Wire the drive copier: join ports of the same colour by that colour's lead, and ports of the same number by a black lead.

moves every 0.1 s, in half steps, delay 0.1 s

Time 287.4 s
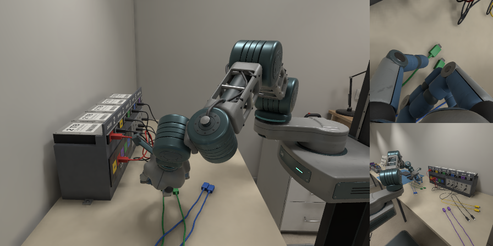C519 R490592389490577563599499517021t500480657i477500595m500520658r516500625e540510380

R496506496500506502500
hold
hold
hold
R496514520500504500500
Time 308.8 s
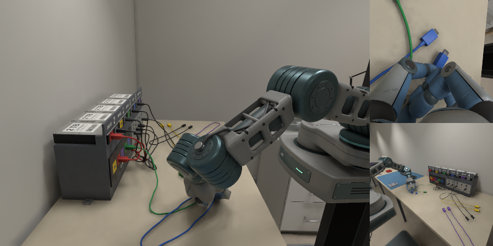C519 R526603395529576557589500455000t500498653i477500595m500516658r516500625e559521361

hold
R500506502500500502500
hold
hold
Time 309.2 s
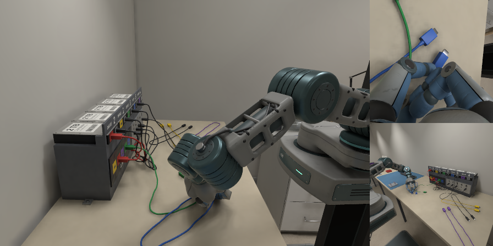C519 R526603395529577557589500455000t500498654i477500595m500516658r516500625e559520361

Rt500502499m500489494
Rt500494500m500504500
Rt500494500
Rt500494500
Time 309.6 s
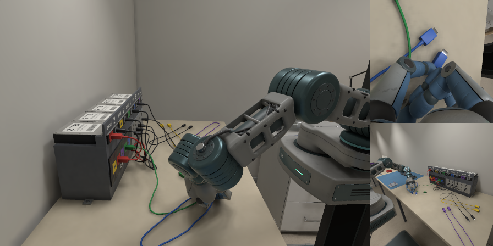C519 R526603396529576557589500455003t500494654i477500595m500516656r516500625e559521361

Rt500491502m500508502
Rt500489504m500509504
Rt500491503m500507503
Rm500505503
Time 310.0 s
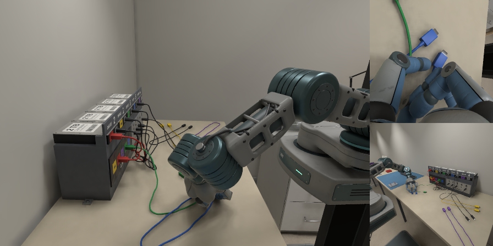C519 R526603396529577557589500455014t500484656i477500595m500517656r516500625e559521362

Rt500493502m500503502
Rt500492503m500501502
Rt500491504m500500502
Rt500491504
Rt500492504m500503503
